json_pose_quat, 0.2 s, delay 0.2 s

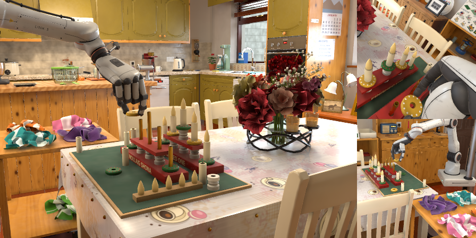R 638 279 966, 13 15 -98, 75 -66 0, 29, tips 21 33 176, 22 100 178, 9 64 89, -14 60 80, -31 60 73. Camera 695 -863 1136, 8 98 -18, 100 -9 -1
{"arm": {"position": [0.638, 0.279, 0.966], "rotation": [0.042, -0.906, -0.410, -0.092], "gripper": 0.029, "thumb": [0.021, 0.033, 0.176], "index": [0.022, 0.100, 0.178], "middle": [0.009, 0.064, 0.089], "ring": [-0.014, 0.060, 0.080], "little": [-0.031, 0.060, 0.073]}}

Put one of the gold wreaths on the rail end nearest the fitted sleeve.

{"arm": {"position": [0.660, 0.302, 0.957], "rotation": [0.045, -0.907, -0.410, -0.086], "gripper": 0.013, "thumb": [0.022, 0.043, 0.174], "index": [0.023, 0.091, 0.176], "ring": [-0.015, 0.061, 0.079], "little": [-0.031, 0.059, 0.073]}}
